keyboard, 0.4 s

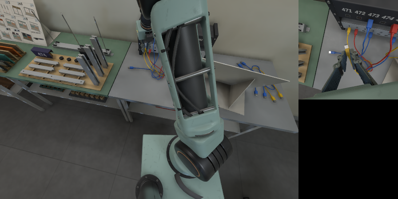R -23 484 618, -8 95 31, 96 -1 27, 13. Base. Camera 1406, 0 87 49, 100 0 0

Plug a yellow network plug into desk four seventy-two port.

> d13 r17 w45 e21 x13
